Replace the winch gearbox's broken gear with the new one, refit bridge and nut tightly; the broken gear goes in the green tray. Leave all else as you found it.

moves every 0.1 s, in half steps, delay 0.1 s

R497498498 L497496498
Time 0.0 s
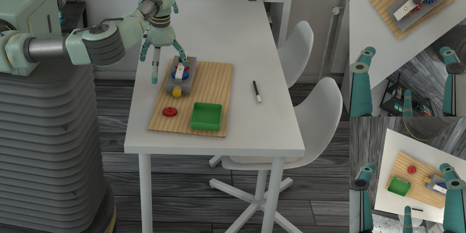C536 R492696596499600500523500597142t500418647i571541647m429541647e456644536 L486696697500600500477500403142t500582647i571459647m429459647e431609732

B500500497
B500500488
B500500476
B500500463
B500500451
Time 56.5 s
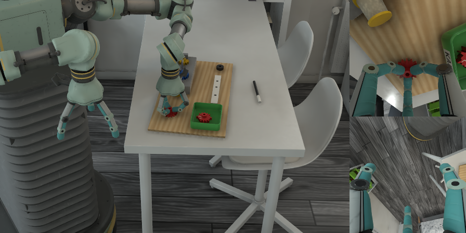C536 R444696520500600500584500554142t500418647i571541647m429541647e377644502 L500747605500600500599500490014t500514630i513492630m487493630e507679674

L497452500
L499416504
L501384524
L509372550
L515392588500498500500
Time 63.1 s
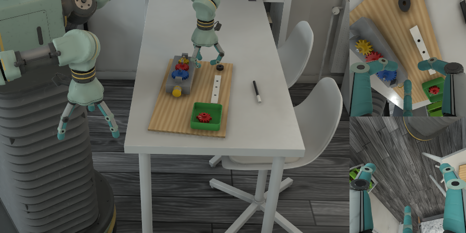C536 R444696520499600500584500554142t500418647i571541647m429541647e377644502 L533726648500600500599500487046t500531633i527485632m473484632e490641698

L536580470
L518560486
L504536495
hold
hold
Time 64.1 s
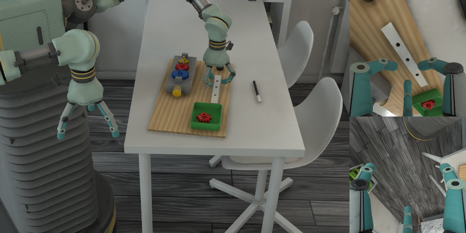C536 R444696520499600500584500554142t500418647i571541647m429541647e377644501 L541741641500600500599500484046t500531633i527485632m473484632e498653691

L496536502
L496528502
L497522500
L497514500
hold
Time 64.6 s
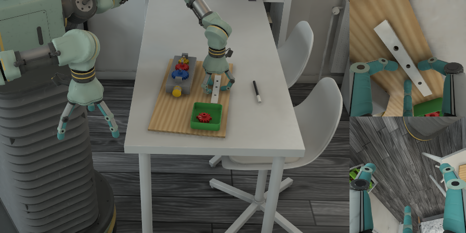C536 R444696520499600500584500554142t500418647i571541647m429541647e377644501 L541748641499600500599501483046t500531633i527485632m473484632e500657689

hold
Lt500497500i497502500m503502500
Lt500489500i490506500m510506500
Lm510506500
Lt500499500i499500500m501500500
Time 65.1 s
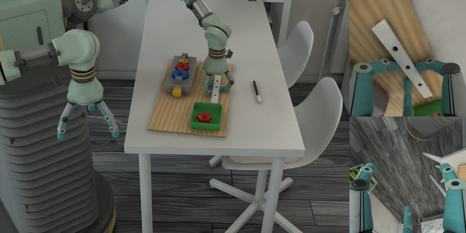C536 R444696520499600500584500554142t500418647i571541647m429541647e377644501 L541748641500600500599500483034t500525633i522487633m478487633e500657689

Lt500499498i499501498m501501498
Lt500497497i498503497m502502497
Lt500497498
Lt500495498i497504498m503503498
hold
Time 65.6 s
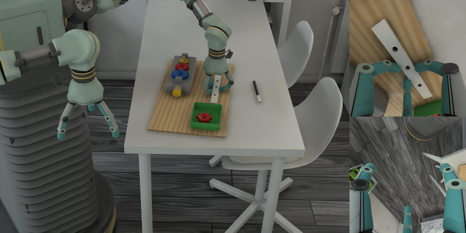C536 R444696520499600500584500554142t500418647i571541647m429541647e377644502 L541749641499600500599501483031t500524632i520488631m480488631e500657689

Lm503504499
Lt500496499m502504499
hold
hold
L497490500
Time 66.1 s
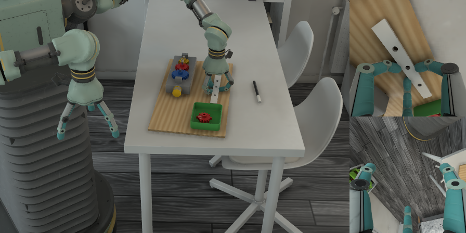C536 R444696520499600500584500554142t500418647i571541647m429541647e377644501 L541749641499600500599501483030t500524632i519488631m481488632e500657689

L497480500
L497446500
L493410502
L476378514e468446534
L451368530e450424547
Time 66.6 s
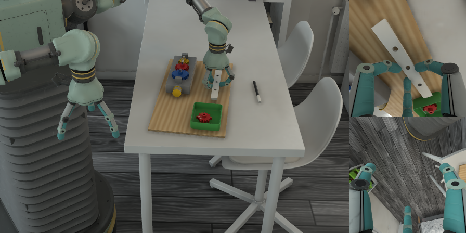C536 R444696520499600500584500554142t500418647i571541647m429541647e377644501 L541741641500600500599500483030t500524632i519488631m481488632e499655690

L417388554e429412561
L389422573500498500500e411410570
L369462585i499504499e400420572
L365488584e398434568
L385512572e418458552
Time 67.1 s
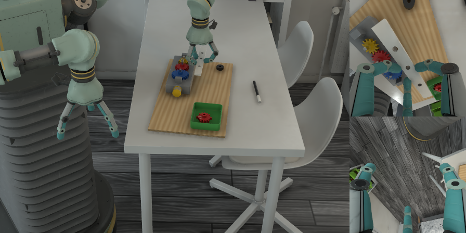C536 R444696520500600500584500554142t500418647i571541647m429541647e377644501 L524724652501600500599500484030t500524632i519488631m481488632e485638702

L412522553
L447520532t500495498m501504499
L472512516
hold
hold
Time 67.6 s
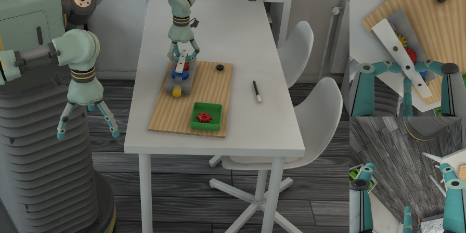C536 R444696520499600500584500554142t500418647i571541647m429541647e377644502 L510727661500600500599500484030t500524632i519488632m481488632e473632710

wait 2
L497498500
L498500499
L498504499498498499500
L497508500
L497510500
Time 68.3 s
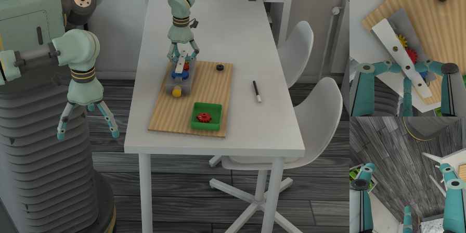C536 R444696520499600500584500554142t500418647i571541647m429541647e377644502 L510728661500600500599500485030t500524632i519488632m481488632e473632710

L497510500
L497510500
L497510500
L497510500
L497510500
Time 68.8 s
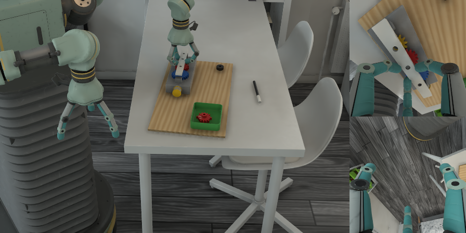C536 R444696520499600500584500554142t500418647i571541647m429541647e377644502 L509730661500600500599500485030t500524632i519488632m481488632e474634710

L497510500
L497510500
L497510500
L497510500
hold
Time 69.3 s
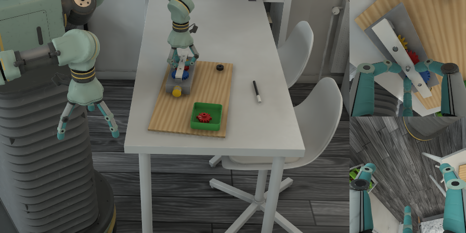C536 R444696520499600500584500554142t500418647i571541647m429541647e377644502 L509733661500600500599500485030t500524632i519488632m481488632e475635709

L499502502
Lt500495497i500504500m500504499
hold
hold
L497498500
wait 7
Lt500496498i499502499m500503499
Lt500499500i500501500m500501500
Lt500501500i501500500m499500500
Lt500502500i502499500m498499500
Lt500503500i504498500m497498500
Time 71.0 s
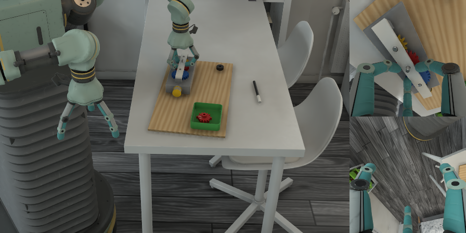C536 R444696520500600500584500554142t500418647i571541647m429541647e377644502 L509733661500600500599500485033t500526632i520488632m480488632e475635709

Lt500504500i505497500m495497500
Lt500506500i506497500m494497500
Lt500504501m495498501
L497492500i503499501
L497474500
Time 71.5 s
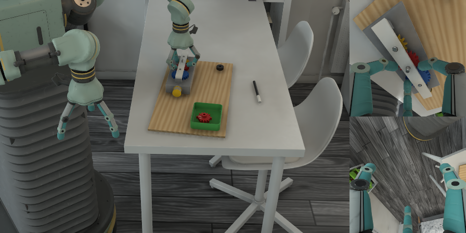C536 R444696520499600500584500554142t500418647i571541647m429541647e377644502 L509734661500600500599500485046t500532633i526485632m474484632e475635709

L505456504500494500500i500500501m500501500
L532444515500472500500t500497500i496502499m503502499
L565446528500446500500t500500501i499500500m501500500
L603460543500416500500t500498499i497502499m503501499
L626476553500396500500t500502500i501500500m500500501
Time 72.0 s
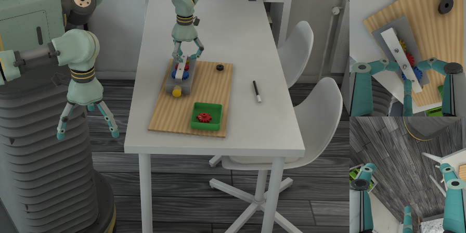C536 R444696520500600500584500554142t500418647i571541647m429541647e377644502 L515726663500600500600500501044t500531633i525485632m475485632e473633709

L641492560500384500500t500499499i498501499m502502499e553540475
L641508560500382500500i501499501m499500501e562554470
L629536556501390498500
L608562547501406498500
L574576533501434498500m499499500
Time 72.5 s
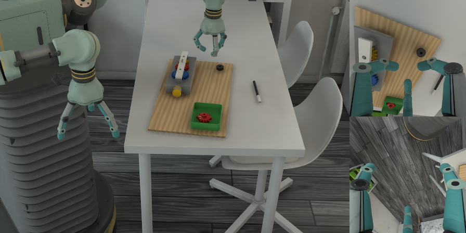C536 R444696520499600500584500554142t500418647i571541647m429541647e377645502 L542727674499600499572501569043t500530632i525485633m475486633e482640705

L542572521501462498500i501500500
L515548510
L503524505
L499506502
hold
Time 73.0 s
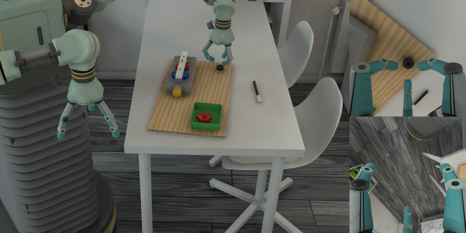C536 R444696520500600500584500554142t500418647i571541647m429541647e377645501 L549738678500600500555500584044t500530632i526485633m474485633e490648701

hold
L497500500
L499514502
L499530502
L500538503
L499536502
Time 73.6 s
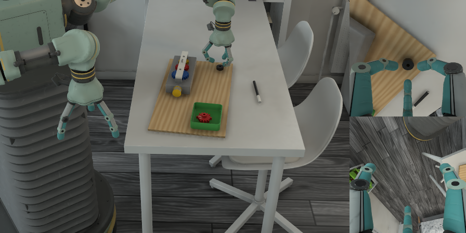C536 R444696520499600500584500554142t500418647i571541647m429541647e377645502 L549740678500600500555500584044t500530632i526485633m474485633e490649700

L499530502
L497526500
hold
hold
L497500500
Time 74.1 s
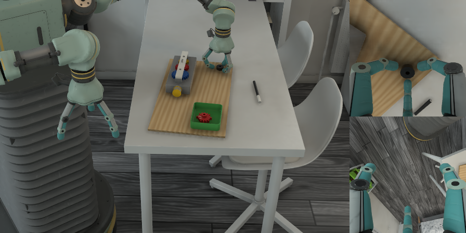C536 R444696520499600500584500554142t500418647i571541647m429541647e377645502 L550747678500600500555500584044t500530632i526485633m474485633e492652699

Lt500495500i496502499m504502500
Lt500487500i489506499m510506500
Li489506500m510506500
Lt500500499i498501499m502501499
Lt500499498i495503496m505503496
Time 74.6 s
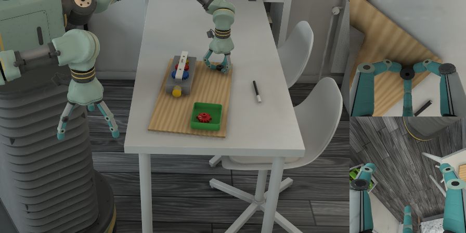C536 R444696520499600500584500554142t500418647i571541647m429541647e377645501 L550748678500600500555500584026t500520633i519489633m481489633e492652698

Lt500495496i491505493m509505493
Lt500492496i489506493m511506493
hold
hold
L497490500
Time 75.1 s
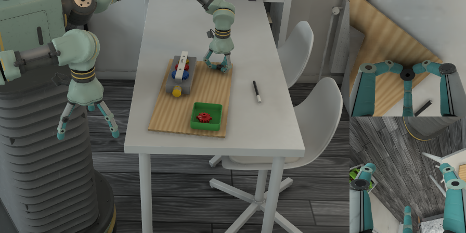C536 R444696520499600500584500554142t500418647i571541647m429541647e377645501 L550748678500600500555500584023t500520631i517491631m483491630e492652698

L497478500
L497444500500498500500m509504495
L490408497500494500500
L466380488500474500500e458448531
L435372476500450500500
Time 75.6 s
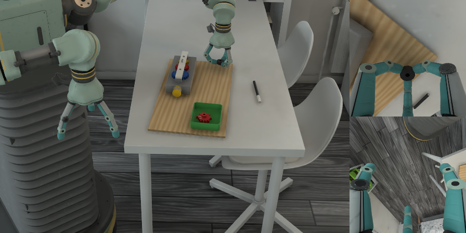C536 R444696520499600500584500554142t500418647i571541647m429541647e377645501 L549740677500600500554500584023t500520631i517491631m483491631e491649700

L400398465500420500500
L378432457500400500500
L365468452500388500500e440466537
L360490448500384500500e443496544
L368504452499390502500e450532547
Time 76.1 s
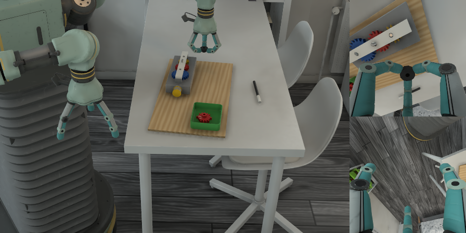C536 R444696520499600500584500554142t500418647i571541647m429541647e377644501 L530724670501600501500499600023t500520631i517491631m483491631e478637708

L390516459497408500500e463546540
L421520471497432500500e479542527
L454516484500460500500
L478508493
hold
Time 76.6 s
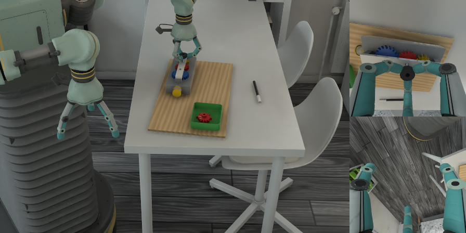C536 R444696520499600500584500554142t500418647i571541647m429541647e377644502 L512727664501600500451500587023t500520631i517491631m483491631e470643715

hold
L497496500499500502500
L497496500
hold
hold
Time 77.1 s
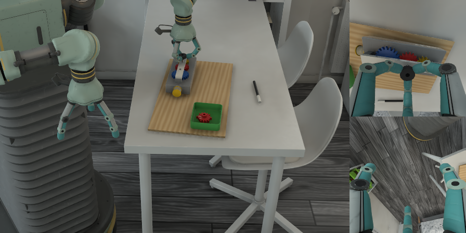C536 R444696520499600500584500554142t500418647i571541647m429541647e377644502 L512727663500600500449500586023t500520631i517491631m483491631e470643715

hold
L497498500
L496500502500500497500
L498504503
L498506503
L499508502
L498508499
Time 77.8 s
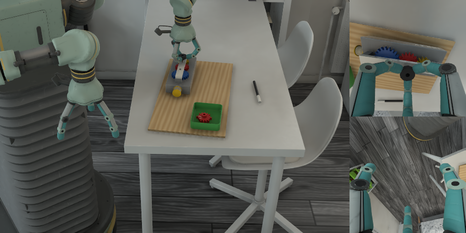C536 R444696520499600500584500554142t500418647i571541647m429541647e377644502 L512728664501600500450500586023t500520631i517491631m483491631e470643715

L498508499
L498508499
hold
hold
hold
L498500499500548500500
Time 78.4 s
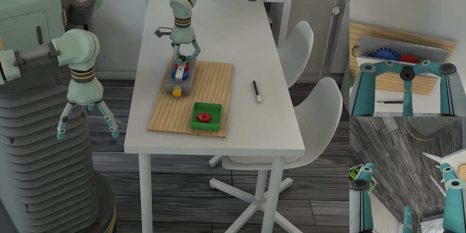C536 R444696520500600500584500554142t500418647i571541647m429541647e377644502 L512730664501600500449500586023t500519630i517491631m483491631e471644715

L498500499500596500500
L498500499500638500500e509480489
L498500499500656500500i490505494m510503495
L498500499500662500500
L498500499501664498500
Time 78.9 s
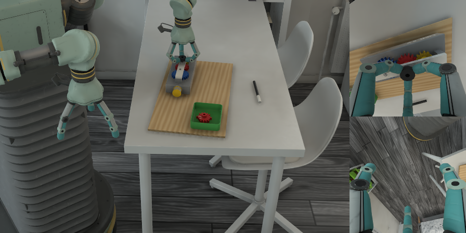C536 R444696520499600500584500554142t500418647i571541647m429541647e377644502 L512730664501600500504500600023t500519630i517490630m483491631e471641714

L498500499501664498500e510478485
L497500500501662498500
L497500500503662500500
L497500500502662501500e511482486
L497500500502664501500
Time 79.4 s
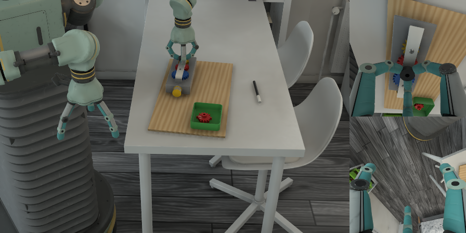C536 R444696520499600500584500554142t500418647i571541647m429541647e377645502 L512730663501600500590499543023t500519630i517490630m483490631e472636711

L497500500500664500500
L497500500500664500500
L497500500500662500500e508484486
L497500500501662498500
L497500500501662498500
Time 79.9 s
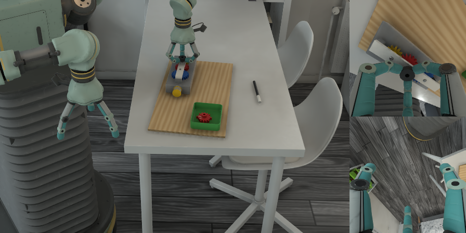C536 R444696520500600500584500554142t500418647i571541647m429541647e377644502 L512730663501600500580499440023t500519630i517490631m483490631e474631708

L497498500501664498500
L498500503502664501500e510488487
L499500502502662501500
L499500502502662501500
L499500502500662500500
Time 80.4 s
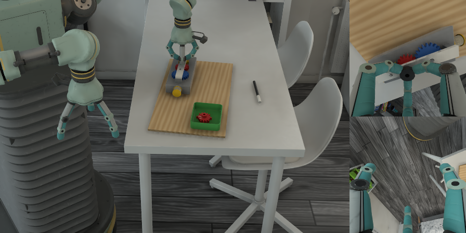C536 R444696520500600500584500554142t500418647i571541647m429541647e377644502 L511730663500600500486500401023t500519630i517490630m483490631e475628706

L499500502501664498500
L499500502500664500500e507492491
L499500502501664498500t500495498m511502494
L500500500500662500500
L500498500501654498500t500496499i493504496m508502496
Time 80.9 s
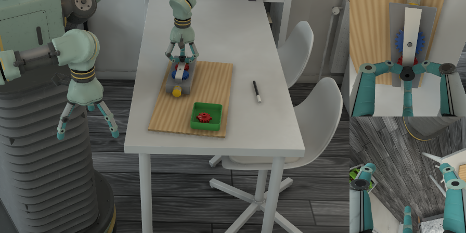C536 R444696520500600500584500554142t500418647i571541647m429541647e377644502 L511730664501600500406500466023t500519630i517490630m483490631e475625704

L500496500500614500500t500499500i497501499m503501499
L500492500500560500500t500501500i500499500m499500500
L500492500500480500500t500502500i502499500m498499500e500504503
L500494500500414500500t500503500i503499500m498498500e499510507
L497494500500368500500t500504500i503498500m497498500
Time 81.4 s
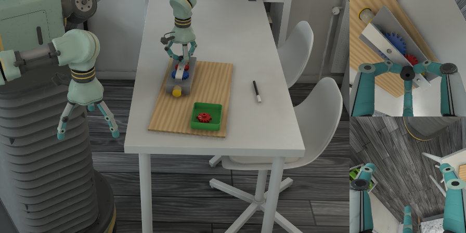C536 R444696520499600500584500554142t500418647i571541647m429541647e377644502 L512730664500600500405500531027t500521631i518489631m481490631e476624703

L497496500500348500500t500509502i507496501m494496501
L497496500500340500500t500508501m494496501
L497498500500338500500t500505501e500516510
L497498500498338499500i503499501m497498501
L497498500498338499500
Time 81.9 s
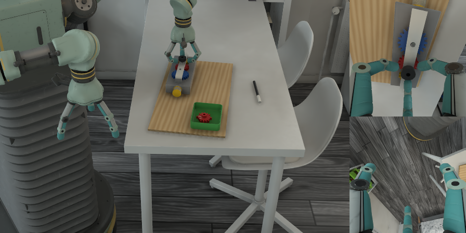C536 R444696520499600500584500554142t500418647i571541647m429541647e377644502 L512729663500600500420500440043t500531632i525485632m475485632e475625704

L497496500498338499500
L497496500500338500500e500518510
L497496500499338502500
L497498500499338502500
L497498500498336499500
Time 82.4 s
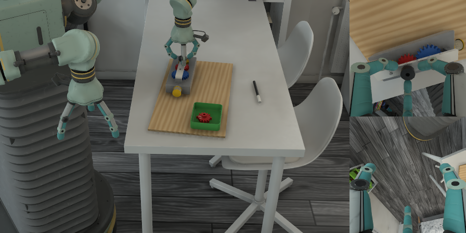C536 R444696520500600500584500554142t500418647i571541647m429541647e377645502 L512729663500600500515500401046t500531632i527485633m473485633e474628707

L497498500498336499500e499522512
L497496500500338500500
L497496500500338500500
L497496500500338500500e499524512
L497498500500338500500
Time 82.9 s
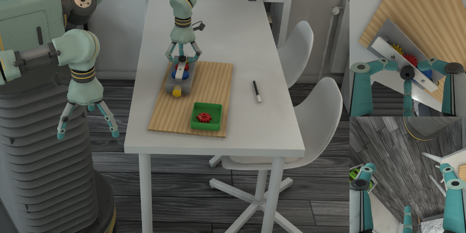C536 R444696520500600500584500554142t500418647i571541647m429541647e377644502 L512729663500600500595500468046t500531632i527485633m473485633e473632709

L497498500498338499500
L497498500498338499500
L497496500498338499500e499526512
L497496500500338500500
L497496500499338502500
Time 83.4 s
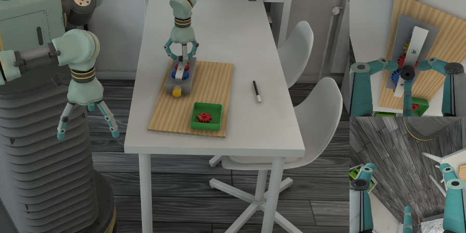C536 R444696520499600500584500554142t500418647i571541647m429541647e377645502 L512730663501600500572499569046t500531632i527485633m473485633e472636711

L499498502499336502500t500497500i496502500m504502500
L499498502498336499500t500489500i489506500m510506500e499534512
L497498500498346499500m511506500
L497498500498386499500t500498500i498501499m502501499
L497498500500434500500t500499499i497501497m503501497
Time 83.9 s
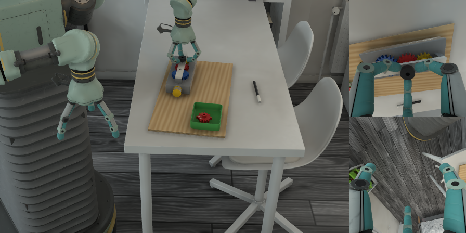C536 R444696520499600500584500554142t500418647i571541647m429541647e377644502 L512729664501600500472500596028t500522632i519489633m481489633e471641714

Lt500496497i493504495m506504495
Lt500491496i488507493m512507493
Lt500495498i493504497m507504497
Li494503497
L497496500500526500500m505503497
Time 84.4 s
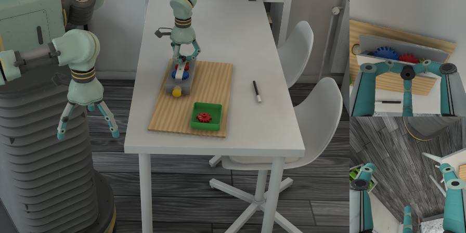C536 R444696520499600500584500554142t500418647i571541647m429541647e377644501 L512730663500600500446500584024t500521631i517491631m483490631e471643715

L497498500500572500500
L497498500500618500500
L497498500500646500500e507478488
L497498500500658500500
L497498500500662500500i493504496m507503496
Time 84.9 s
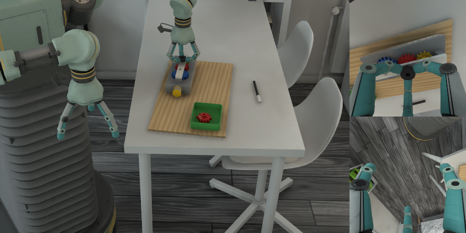C536 R444696520500600500584500554142t500418647i571541647m429541647e377644501 L512730663500600500501500600024t500521631i517490631m483491631e472640713

L499498502500662500500t500495497i492505495m508503495
L499498502501662498500t500494496i491506494m510504494e508478486
L499498502501662498500
L497496500501662498500t500494497
L499496502500664500500e507482488
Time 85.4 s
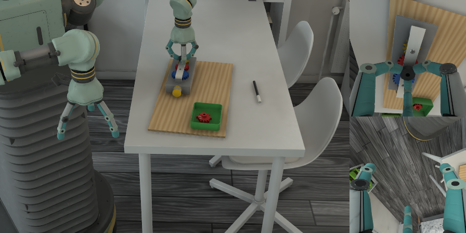C536 R444696520499600500584500554142t500418647i571541647m429541647e377645502 L512730663501600500589499545023t500520631i517490631m483490631e473635711

L499496502500664500500
L499498502500664500500
L499496502501662498500
L497496500501662498500e508486486
L499498502501662498500
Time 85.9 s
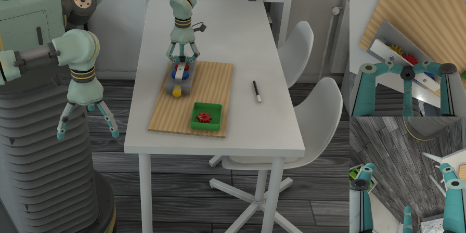C536 R444696520499600500584500554142t500418647i571541647m429541647e377645502 L512730663500600500581500442023t500520631i517490631m483490631e474631708

L499498502500662500500
L499498502500662500500
L498496499500662500500e510488487
L498496499501664498500
L498496499501664498500
